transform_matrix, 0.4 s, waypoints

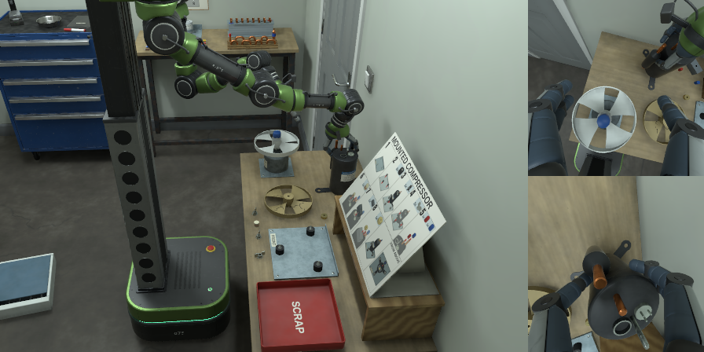R 708 -100 969, 27 8 -96, 96 -9 27, 59, tips 0 -38 145, 12 26 145, -12 49 147. L 519 14 1100, 52 8 -85, 16 -99 0, 120, tips 0 69 146, 12 -68 147, -12 -68 147. Base. Camera 270 -1675 2017, 7 81 -59, 100 -8 1
right matrix: 0.060 0.960 0.273 0.708 0.993 -0.085 0.080 -0.100 0.100 0.266 -0.959 0.969; gripper: 0.059; thumb: 0.000 -0.038 0.145; index: 0.012 0.026 0.145; middle: -0.012 0.049 0.147
left matrix: 0.838 0.161 0.521 0.519 0.137 -0.987 0.084 0.014 0.528 0.000 -0.849 1.100; gripper: 0.120; thumb: 0.000 0.069 0.146; index: 0.012 -0.068 0.147; middle: -0.012 -0.068 0.147
base: 0.000 0.000 0.000

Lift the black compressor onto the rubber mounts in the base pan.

right matrix: 0.307 0.907 0.287 0.717 0.946 -0.324 0.012 -0.103 0.104 0.268 -0.958 0.969; gripper: 0.041; thumb: 0.000 -0.018 0.141; index: 0.012 0.019 0.143; middle: -0.012 0.018 0.142
left matrix: 0.838 0.161 0.521 0.519 0.136 -0.987 0.086 0.014 0.528 -0.002 -0.849 1.100
